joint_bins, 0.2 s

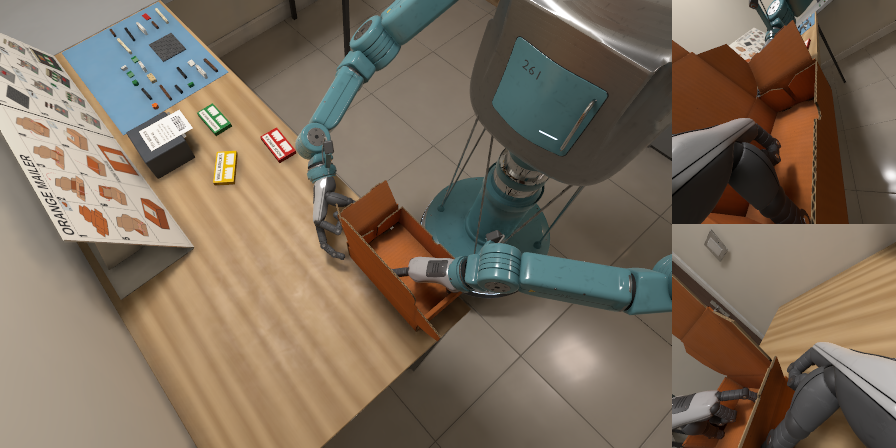R joints 45 29 -45 67 108 -46 21, 560 -76 73, -26 93 -26, 93 17 -33, 68, tips 4 -9 122, 21 42 63, 4 106 125. L joints 60 35 -75 92 59 -45 1, 513 84 13, 2 -3 -100, -59 80 -4, 76, tips 13 16 121, 21 -42 63, 5 -108 123. Torso joints 303. Base. Camera 801 225 892, -24 -38 -89, -77 63 -6

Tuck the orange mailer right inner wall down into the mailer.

108 134 145 141 134 145 104 189 128 128 128 128 128 128 128 128 128 128 128 128 127 129 128 127 163 128 128 128 128 128 128 128 128 128 128 128 128 128
